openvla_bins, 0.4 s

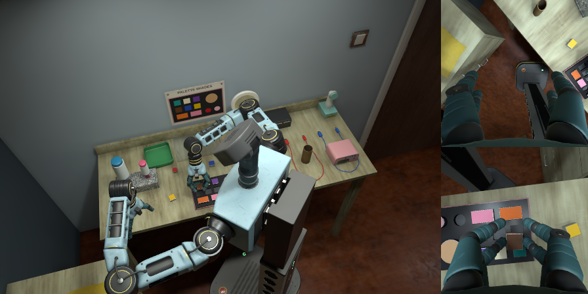R -98 189 1621, 10 88 46, -99 14 -4, 26, tips 19 -21 131, 19 21 131, -19 21 131, -19 -21 131. L -321 282 1332, 6 63 77, 52 -68 52, 112, tips 19 66 131, 19 -66 131, -19 -66 131, -19 66 131. Base. Camera 1440, -5 -63 -78

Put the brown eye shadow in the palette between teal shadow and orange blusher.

127 136 132 128 122 123 58 128 128 128 128 128 128 128 128 127 128 128 128 128 128 128 128 128 128 255 128 128 128 128 128 128 128 128 128 128 128 128 128 128 128
